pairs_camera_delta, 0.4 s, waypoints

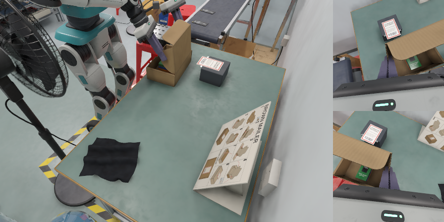R -12 -236 889, 51 66 56, -21 72 -66, 2. L 89 -392 1025, 41 80 44, -64 60 -49, 2. Base. Camera 1390, 0 -66 -75

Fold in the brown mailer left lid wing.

R: position x=-1 y=-8 z=+12 rotation rx=+0.8 ry=+13.8 rz=+9.5 grip=-2 | L: position x=-12 y=+9 z=-3 rotation rx=-3.9 ry=-8.9 rz=-13.6 grip=-2 | base forward=+0 left=+0 turn_left=+0.0
